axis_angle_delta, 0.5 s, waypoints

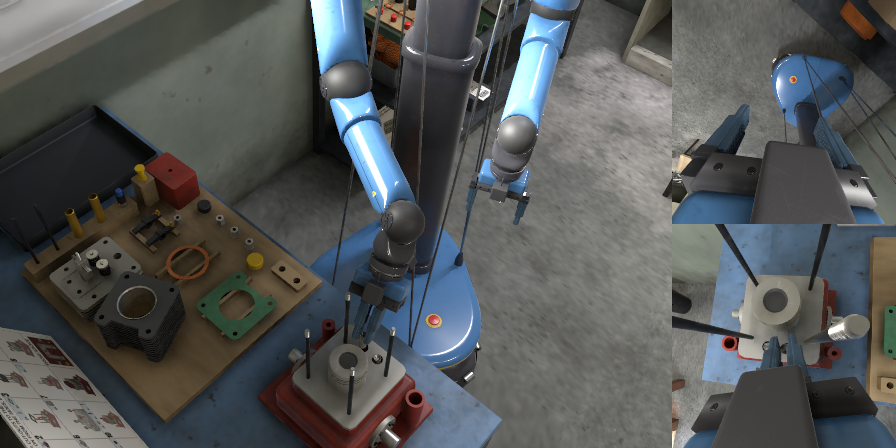R 573 59 940, 57 -8 -82, -13 -99 0, 13. L 160 216 900, 0 0 -100, 0 -100 0, 94. Base. Camera 1190 214 2040, -59 -21 -78, -35 94 2

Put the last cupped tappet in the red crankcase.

right position: 0.0 0.0 -0.3; rotation: 0.58 0.75 0.33 0.1; gripper: 0.0
left position: 0.0 0.0 0.0
base: 0.0 0.0 0.0
